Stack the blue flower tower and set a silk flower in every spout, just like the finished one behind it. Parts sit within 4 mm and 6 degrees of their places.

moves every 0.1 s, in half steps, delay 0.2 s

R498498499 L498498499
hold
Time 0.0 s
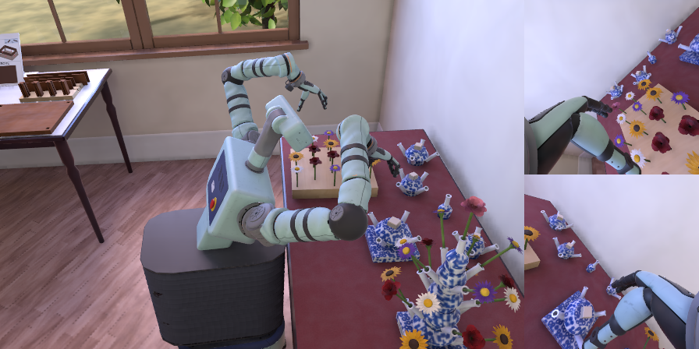C537 R579697503499600500599501512081t513490603i518589604m503590605e541674429 L539692604500600500401500488081t513510603i520411604m505410605e462675646

Li501500500
L496496499m501500500
Li502500500m502500500
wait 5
R496494499 L498498499
R496490499 L498500499
R496486499e499492502 Le504494506
R496484499e497486501 Le504488508
R496478499501500498500e494480500 Le503484509
R496478499e494478500 L497500501e505482510
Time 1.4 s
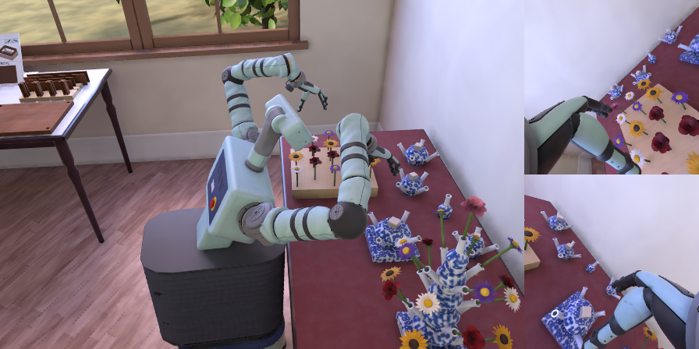C537 R578695503499600500599501512081t513490603i518589604m503590605e540673429 L539692604500600500401500488081t513510603i520411604m505410605e462675646

R498474499e493474502 Le505480510
R498470499e491470501 L498500499e504478512
R497468497e491466501 Le504476512
R497464497e489462501 Le504472512
R498462499e489458502 Le504472512
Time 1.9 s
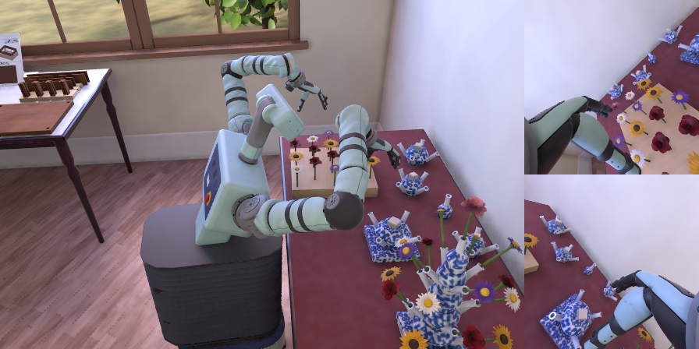C537 R578688503500600501599500512081t513490603i518589604m503590605e537663429 L539692604500600500401500488081t513510603i520411604m505410605e462668649

R498462499e488456504 Le506472513
R498460499e489454502 Le508472513
R498458499e486452504 Le508470513
R498456499e486452504 Le503466509
R499454497e488452504 Le494454500
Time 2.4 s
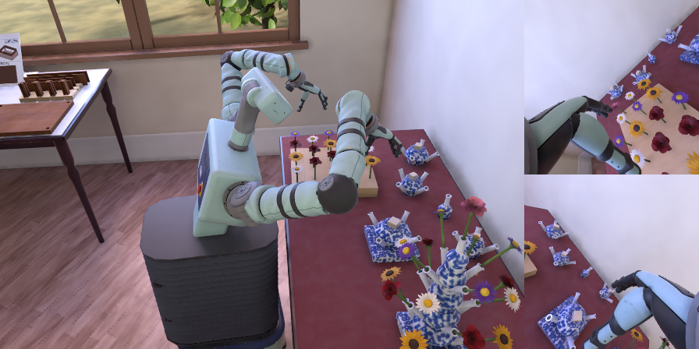C537 R578677503500600501599500512081t513490603i518589604m503590605e533650430 L539692604500600500401500488081t513510603i520411604m505410605e462660653

R499454497e488452504 Le486438491
R499454497e488452504 Le483422482
R499454497e487452506 Le484416478
R498456499e489454507 Le491418476
R500456500e490456505 Le498422476
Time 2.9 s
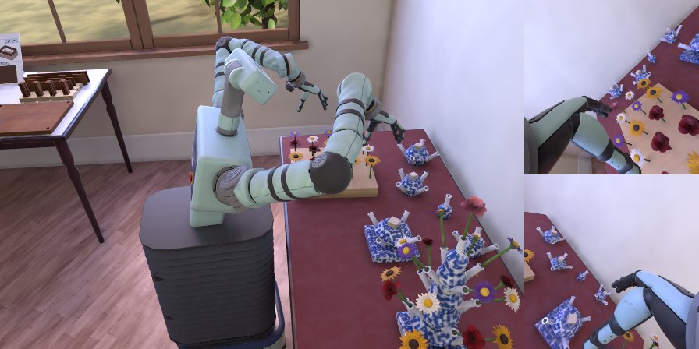C537 R578664503499600501599500512081t513490603i518589604m503590605e528636431 L539692604499600500401499488081t513510603i520411604m505410605e458642649

R501456498e490456505 Le504424476
R499458497e490456505 Le508426475
R498458499e490456505 L498494499e513430475
R498462499e492458506 Le517436476
R498464499e492460506 Le520440477
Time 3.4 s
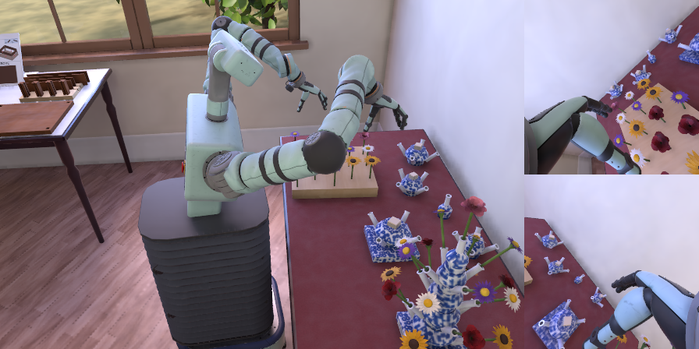C537 R578653503500600501599500512081t513490603i518589604m503590605e525623432 L539692604499600500401499488081t513510603i520411604m505410605e459621643

R498466499e492462504 Le522446480
R499468497e492464504 Le522454484
R499472497e494468504 Le519464487
R498474499500500500500e496474505 Le516474491
R500478500e498480506 L498494499e513482494
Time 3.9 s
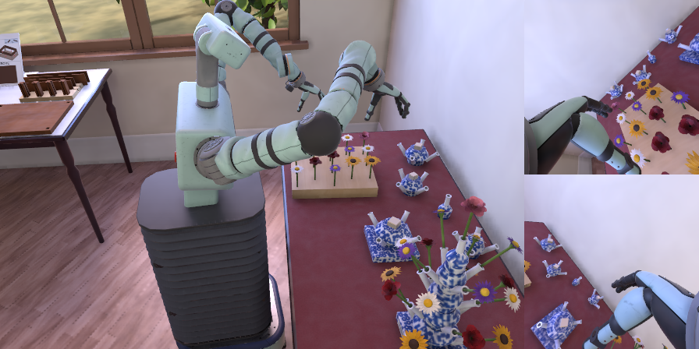C537 R578645503500600501599500512081t513490603i518589604m503590605e522612433 L539692604499600500401499488081t513510603i520411604m505410605e465608638

R500480500e499484504 Le510484495
R498484499e499488502
R499488497e499492502 L496494499
R499492497500500500500e499494502
hold
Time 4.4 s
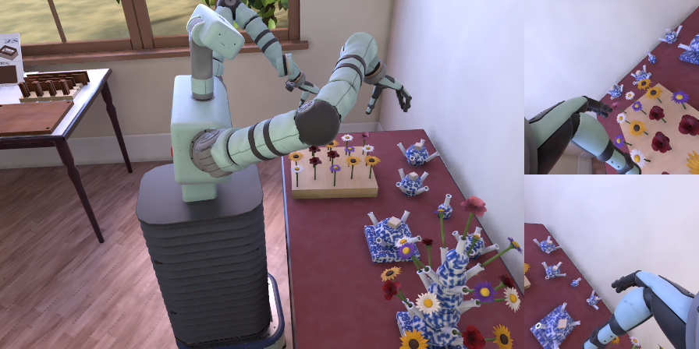C537 R579641503499600501599501512081t513490603i518589604m503590605e522608434 L539692604500600500401500488081t513510603i520411604m505410605e467604637

hold
hold
hold
B500500499
B499502495
B497505488
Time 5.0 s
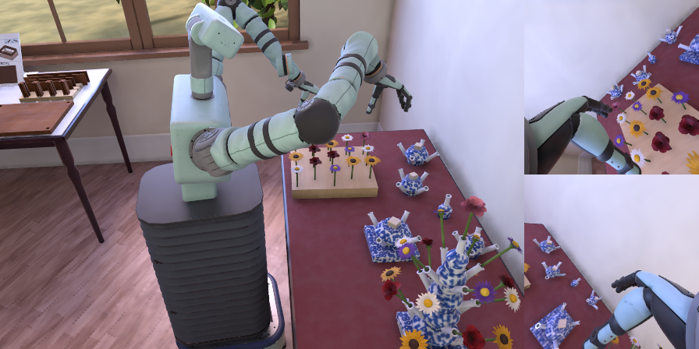C537 R579641503499600501599501512081t513490603i518589604m503590605e522608434 L539692604500600500401500488081t513510603i520411604m505410605e467604637

B495508480
B494511473
B492513466
B491516460
B490519454
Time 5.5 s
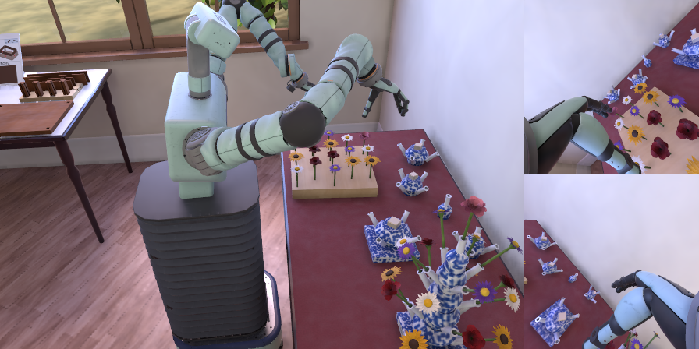C537 R573641496499600501600501504081t513490603i518589604m503590605e510608432 L542692600500600500400500496081t513510603i520411604m505410605e473603639

B488521447
B487523442
B486526437
B485527432
B485529428
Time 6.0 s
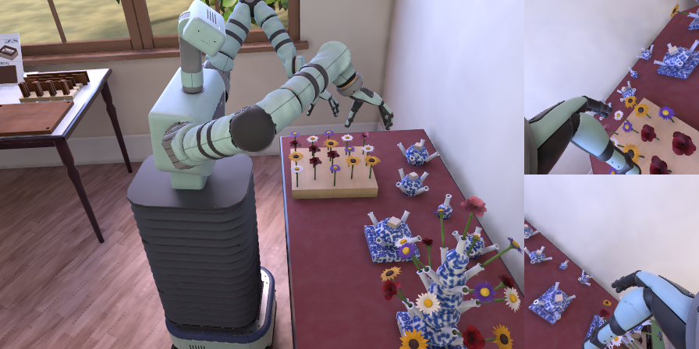C537 R557641481499600501599501483081t513490603i518589604m503590605e483608431 L548692589500600500401500517081t513510603i520411604m505410605e489603642

B484531425
B483532422
B483532420
B483533418
B483534418
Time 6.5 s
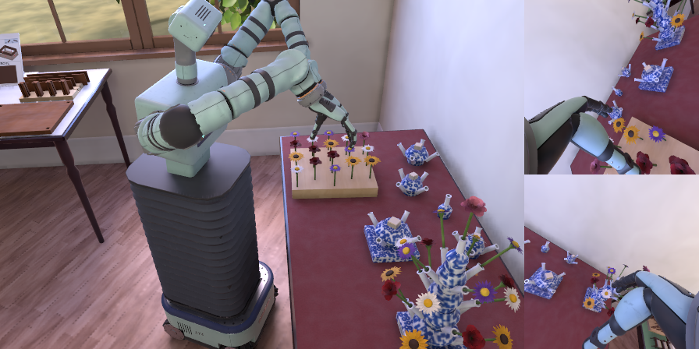C537 R534641467500600501591501458081t513490603i518589604m503590605e453608437 L553692575500600500409500542081t513510603i520411604m505410605e507603641

B482534418
B482533418
B483533419
B484532420
B484531423
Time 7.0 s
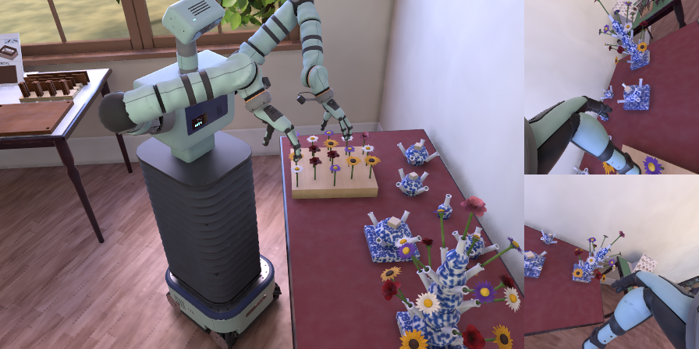C537 R498641460500600501571501430081t513490603i518589604m503590605e409608462 L553692554500600500429500570081t513510603i520411604m505410605e535603630

B484530426
B485529429
B486527434
B486525439
B487522444
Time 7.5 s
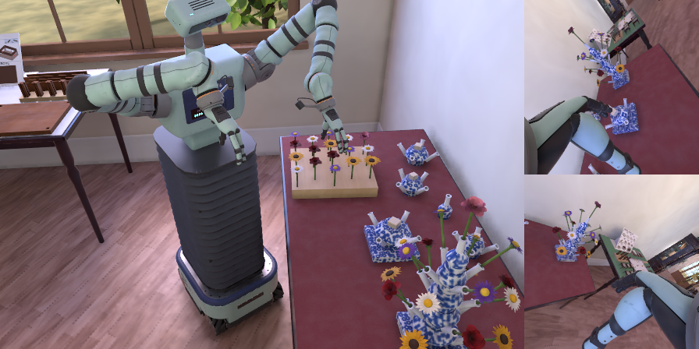C537 R470641463500600501549501413081t513490603i518589604m503590605e384608489 L548692538500600500451500587081t513510603i520411604m505410605e552603616

B489520449
B490518455
B491516462
B493513469
B495510475
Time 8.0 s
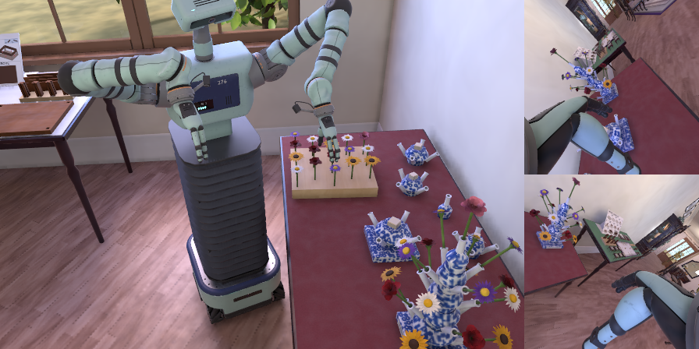C537 R451641469500600501532501405081t513490603i518589604m503590605e372608511 L542692528500600500468500595081t513510603i520411604m505410605e560603605

B496507482
B497504490
hold
hold
hold
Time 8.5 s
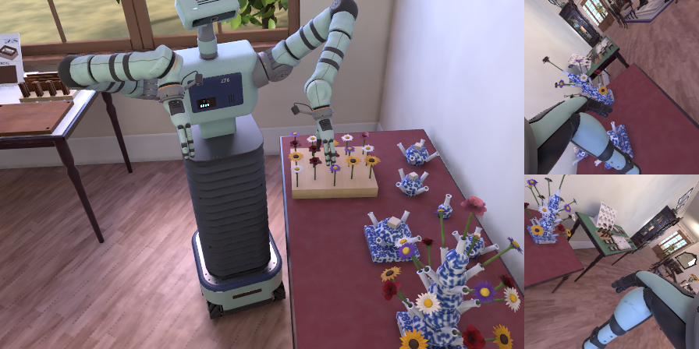C537 R446641472500600501526501403081t513490603i518589604m503590605e369608518 L540692526500600500474500597081t513510603i520411604m505410605e563603601

hold
hold
hold
R498500504
R501510503502498501500
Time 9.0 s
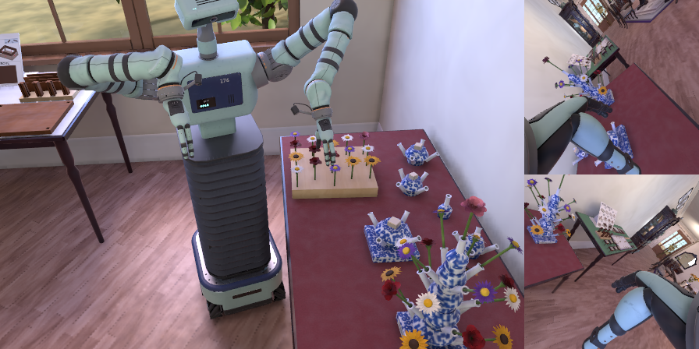C537 R446641472500600501526501404081t513490603i518589604m503590605e369608518 L540692526500600500474500597081t513510603i520411604m505410605e563603601

R504524504506496501500
R509540509510496503500e507526481
R513558513513494502500e510536476
R515574519517490502500e509546473
R516588526521488504500e508558471
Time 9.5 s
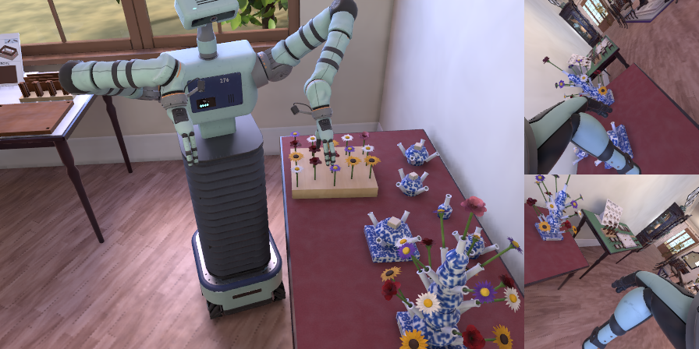C537 R447648473499600506529506404081t513490603i518589604m503590605e370611516 L540692526500600500474500597081t513510603i520411604m505410605e563603601

R517598533523488503500e507572468
R516608544529488501500e506586470
R515614555532486498500e505598473
R514620565534486495500e501608480
R513618576536486491500e496618489
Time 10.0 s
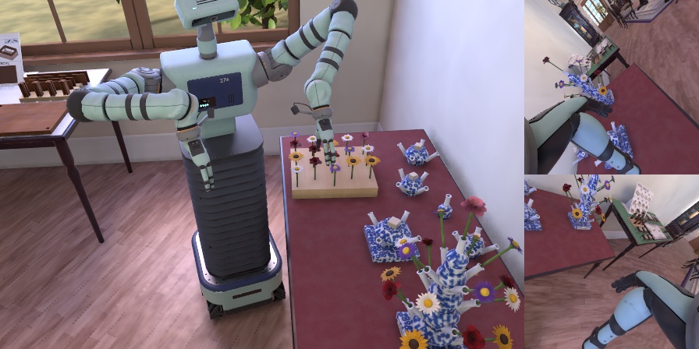C537 R452676483494596528539528412081t513490603i518589604m503590605e372628508 L540692526500600500474500597081t513510603i520411604m505410605e563603601

R510614588538488490500e493628501
R505608597540490487500e490638515
R504596603542494483500e486640531
R501588608543496481500e482642549
R497576608544500480500e479640568
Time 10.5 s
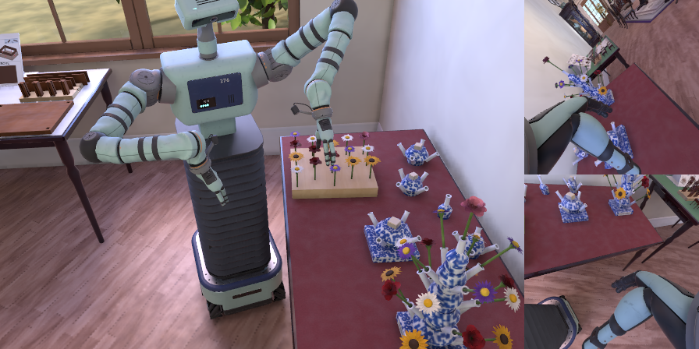C537 R455709510498578563553554435081t513490603i518589604m503590605e369669509 L540692526500600500474500597081t513510603i520411604m505410605e563603601

R493562606543506477500e476634587
R491550603543512477500e475626604
R487540597540516478500e475612620
R483532588538520479500e475594633
R477526580537524480500e477578643
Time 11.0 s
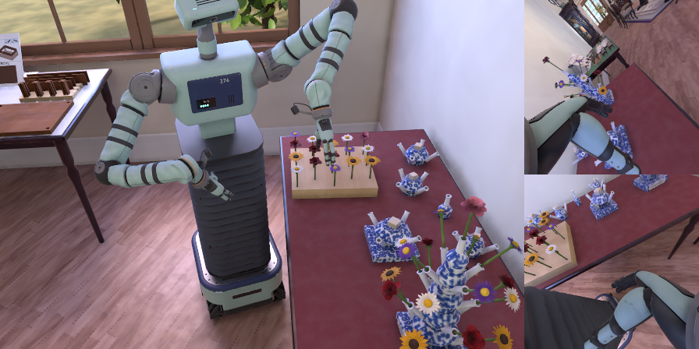C537 R453725538516546587561565455081t513490603i518589604m503590605e362704535 L540692526500600500474500597081t513510603i520411604m505410605e563604601

R474522574535528484500e481560649
R471518566533530488500e485542649
R466516559531532491500e489524647
R462514553527532496500e493510642
R462512548523530498500e500496634
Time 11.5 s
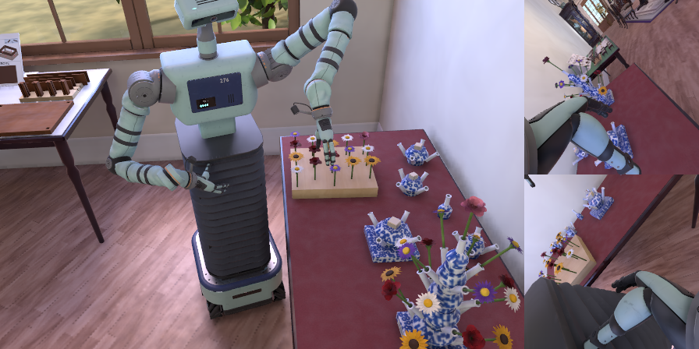C537 R446730557546513588558570460081t513490603i518589604m503590605e355718575 L540692526500600500474500597081t513510603i520411604m505410605e563603601

R461512545522530500500e502484624
R460512543521528502500e503476614
R461510538518526505500e506472599
R465508534515522505500e507470584
R469506531513518505500e508470569
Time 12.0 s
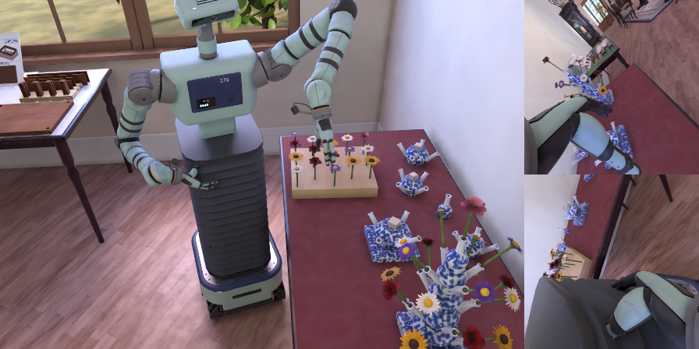C537 R435734568569497572545579460081t513490603i518589604m503590605e355714609 L540692526500600500474500597081t513510603i520411604m505410605e562603601

R473504527511516505500e507472557
R478502520509512505500e505478543
R486500515505508503500e506484528
R491498509e504490515
R496498504502500501500
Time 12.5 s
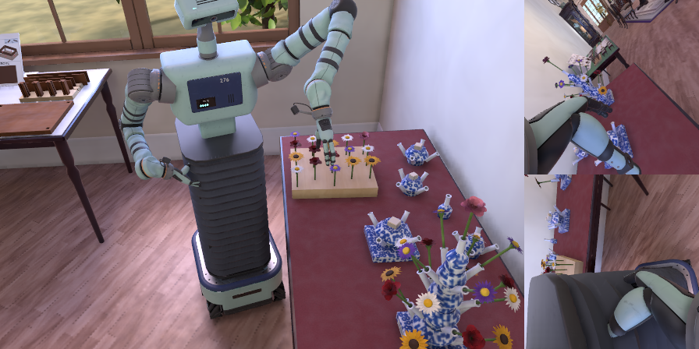C537 R429735574579494562536585461081t513490603i518589604m503590605e357707624 L540692526500600500474500597081t513510603i520411604m505410605e562603601

hold
hold
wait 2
R499496502
hold
R499496502
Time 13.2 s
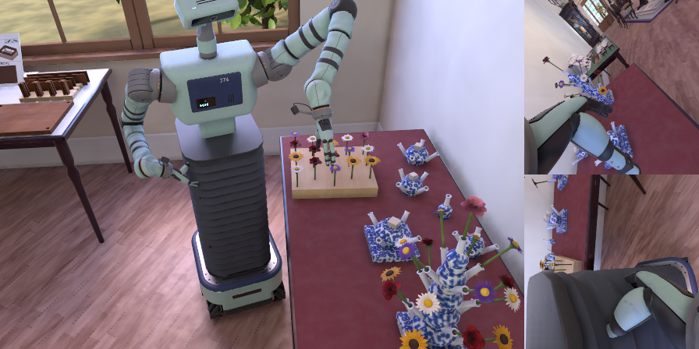C537 R428735574579494561536585462081t513490603i518589604m503590605e357706624 L540692526500600500474500597081t513510603i520411604m505410605e562603601

hold
hold
R482502495496502504500e481492497 Lt500498501i500505501m500502500
R462506490493504510500e462482494 Lt500493501i500510501m500508500
R447510485490504515500 Lt500488501i500514501m500512500
R438512480489504517500 Lt500488501i500512500m500512500
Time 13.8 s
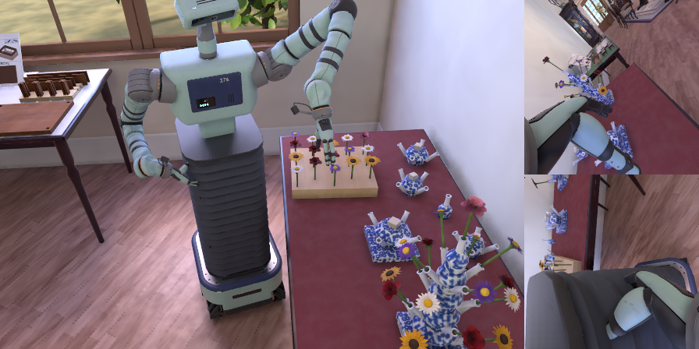C537 R426736574579498561533585460081t513490603i518589604m503590605e353704624 L540692526500600500474500596081t513510603i520414605m505411605e562604601

R437512479488504519500 Li500511500m500512500
R438512480488506519500 Lt500494499i500504500m500511500
R447510485492504516500e467472495 Lt500497498i500505500m500505500
R459508488494502512500 Lt500493499m500505500
R475504492494502508500 Lt500495500i500506499m500504499
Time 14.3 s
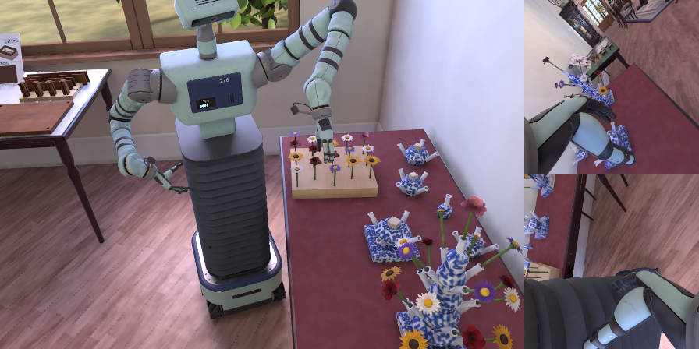C537 R409740568581517556517585450081t513490603i518589604m503590605e344697623 L540692526500600500474500597054t513496605i520430606m505429605e562603601

R490502497 Lt500499500i500501500m500502500
R497498501 Lt500497500i500501500m500502500
Lt500498500i500498500m500499500
hold
Lm500499500
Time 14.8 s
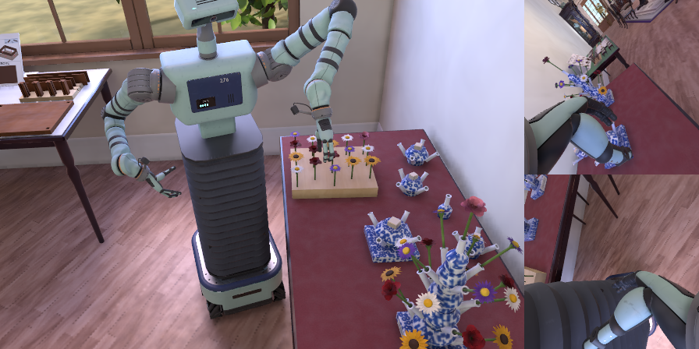C537 R405741566580523555513584447081t513490603i518589604m503590605e342696622 L540692526500600500474500597044t513490605i520433605m505433605e562603601

hold
hold
L499496502
L499494502
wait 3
L504496500
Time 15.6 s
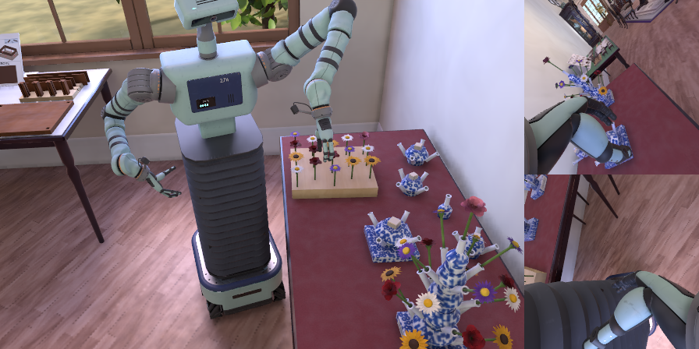C537 R405741566580523555513584447081t513490603i518589604m503590605e342696622 L540691526500600500474500597045t513489605i520432605m505432605e562603601

L524484492495494497500
L561464481485486495500
L603444474477476493500
L642432475473468491500
L672432484471460492500
L690450502471454495500
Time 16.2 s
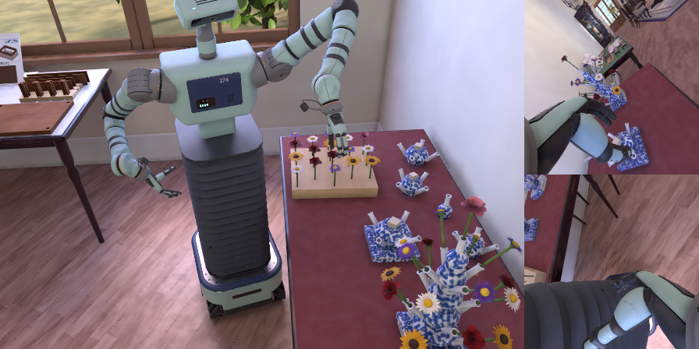C537 R405741566580523555513584447081t513490603i518589604m503590605e342696622 L557683521505599488461513591045t513489605i520432605m505432605e569609612

R500498500 L690484515479452498500
L672530519488456505500e543622526
L635576508497462510500
L583616482506474514500
L532632454514486516500
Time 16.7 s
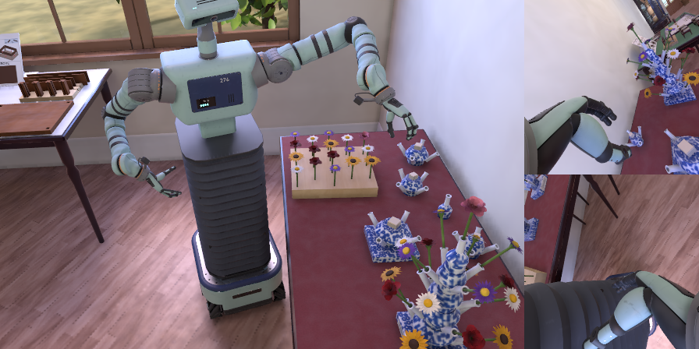C537 R405741566580523555513584447081t513490603i518589604m503590605e342696622 L606680524512596474429526565045t513489605i520432605m505432605e581640623

L483632431521496513500e495616408
L448616418522506509500e483588397
L428588417521514504500e474566400
L425562426518516500500e471548411
L438538444514512498500e473530430
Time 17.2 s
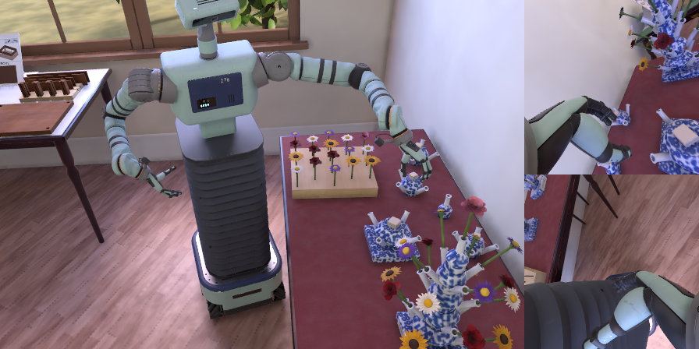C537 R405741566580523555512584447081t513490603i518589604m503590605e342696622 L606714508500600491423506564045t513489605i520432605m505432605e580669599

L459518466508508497500e481516457
L480506486
L492500498500502500500
L499496502
hold
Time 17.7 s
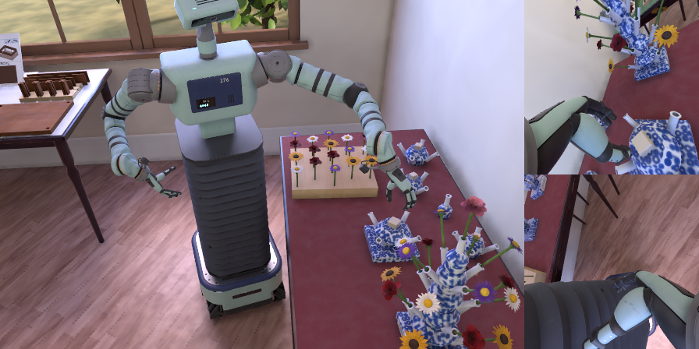C537 R405741566580523555513584447081t513490603i518589604m503590605e342696622 L595722497500600500429500570045t513489605i520432605m505432605e576673588

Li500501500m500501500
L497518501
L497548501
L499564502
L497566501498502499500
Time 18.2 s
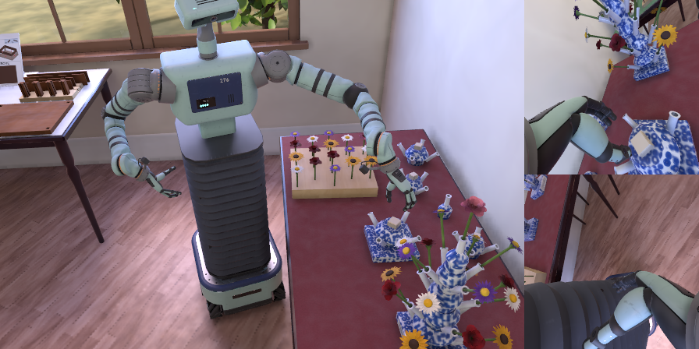C537 R405741566580523555513584447081t513490603i518589604m503590605e342696622 L595726497500600500429500571044t513489605i520433605m505433605e575676588

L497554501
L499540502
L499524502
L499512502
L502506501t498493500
